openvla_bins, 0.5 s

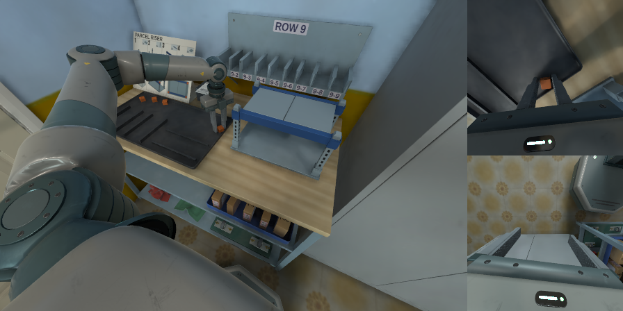R 582 428 330, 0 66 75, -82 -43 37, 128. L -66 -131 803, -1 66 75, 83 -41 37, 36. Base. Head 34 49. Camera 1316, 0 -66 -75

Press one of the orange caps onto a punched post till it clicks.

128 128 128 128 128 128 255 127 125 125 128 128 128 0 128 128 128 128 128
